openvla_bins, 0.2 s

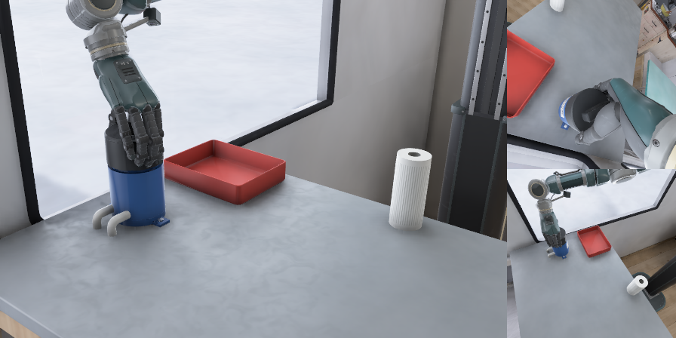R -192 -45 962, -17 84 52, 71 47 -52, 96, tips 15 -10 123, 20 102 125, 3 99 125, -12 96 122, -28 96 107. Base. Camera 1298, 2 -92 -40

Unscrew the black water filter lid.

129 126 127 128 125 127 253 128 127 128 128 130 128 128 129 128 128 130 128 128 129 127 128 128 128
